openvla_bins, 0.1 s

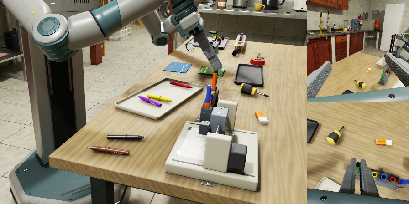R 185 -108 879, 53 82 23, -18 37 -91, 10. L 288 -405 1127, 25 44 -86, -94 -11 -32, 128. Camera 348, 3 -92 -38

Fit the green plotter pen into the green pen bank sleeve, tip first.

128 128 128 128 128 128 1 128 128 128 128 128 128 255
